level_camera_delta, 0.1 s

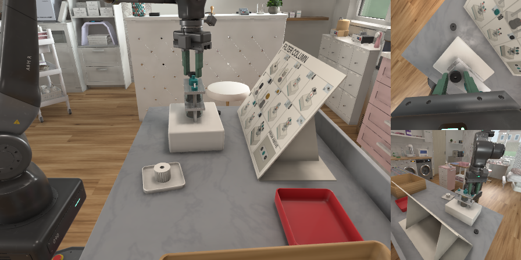R -12 217 801, 0 100 -1, 77 -1 -63, 37. Base. Camera 413, -1 47 88, 100 2 0

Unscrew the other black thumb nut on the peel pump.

R500500500500501500463 B500500500
